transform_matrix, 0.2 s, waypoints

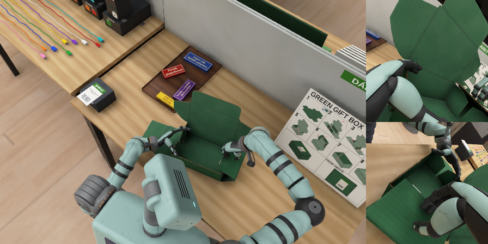R 496 -77 107, 1 -12 -99, -7 99 -12, 23, tips 13 22 104, 18 57 105, 3 58 105. L 472 127 86, 8 -99 -12, -99 -7 -7, 81, tips 20 25 95, 18 -103 95, 6 -106 95. Base. Camera -116 -202 1356, 45 26 -85, 48 -88 -1
right matrix: -0.998 -0.067 0.006 0.496 -0.067 0.990 -0.123 -0.077 0.002 -0.123 -0.992 0.107; gripper: 0.023; thumb: 0.013 0.022 0.104; index: 0.018 0.057 0.105; middle: 0.003 0.058 0.105
left matrix: -0.061 -0.995 0.081 0.472 -0.124 -0.073 -0.990 0.127 0.990 -0.070 -0.119 0.086; gripper: 0.081; thumb: 0.020 0.025 0.095; index: 0.018 -0.103 0.095; middle: 0.006 -0.106 0.095
base: 0.000 0.000 0.000

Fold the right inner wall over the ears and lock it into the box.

right matrix: -0.998 -0.065 -0.004 0.497 -0.065 0.997 0.032 -0.087 0.001 0.033 -0.999 0.109; gripper: 0.046; thumb: 0.013 0.008 0.104; index: 0.018 0.070 0.105; middle: 0.003 0.071 0.105
left matrix: -0.062 -0.995 0.080 0.473 -0.118 -0.072 -0.990 0.127 0.991 -0.070 -0.113 0.082; thumb: 0.013 0.025 0.095; index: 0.018 -0.104 0.095; middle: 0.003 -0.105 0.096
